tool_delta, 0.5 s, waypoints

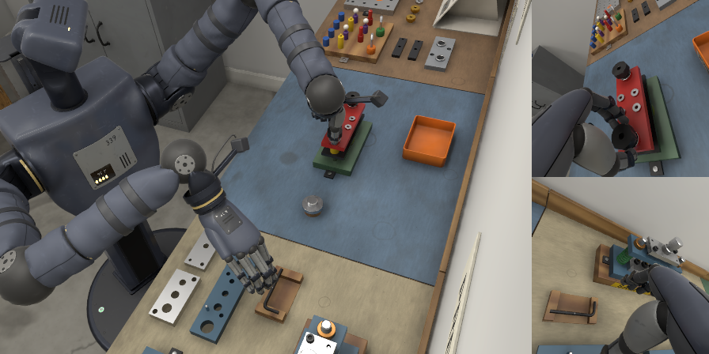R -107 763 487, 0 100 0, 68 0 -73, 96, tips 15 -12 123, 21 106 124, 4 106 125, -13 107 122, -28 104 102. L 78 801 841, 0 100 0, -11 0 -99, 33, tips 16 -22 124, 24 -70 125, 7 -71 125, -10 -43 56, -22 -42 51. Camera 915, -7 74 66, 100 10 0

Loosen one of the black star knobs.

R500499500 L500499500499500622507t500502500i500496500m500496500r500501504l501502502
